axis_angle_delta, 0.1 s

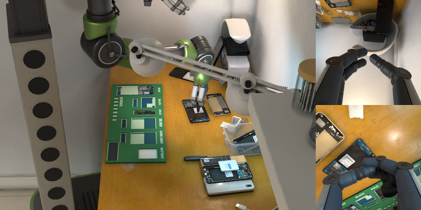R 410 -120 69, -10 -11 -99, -62 -77 15, 0, tips 0 4 125, 12 -1 128, -12 4 128. L 438 165 303, 71 -29 -64, 35 94 -4, 4, tips 0 11 146, 12 -10 147, -12 -10 147. Base. Camera -116 -1398 1054, 23 78 -58, 96 -28 0

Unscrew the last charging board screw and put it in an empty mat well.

right position: 0.6 -0.4 -0.6; rotation: 0.01 0.05 -1.00 22.0; thumb: 0.0 1.4 -1.3; index: 0.0 -1.4 -1.0; middle: 0.0 -1.1 -0.7
left position: 0.0 0.0 0.0; gripper: 0.5; thumb: 0.0 0.1 0.0; index: 0.0 0.0 0.0; middle: 0.0 0.0 0.0
base: 0.0 0.0 0.0
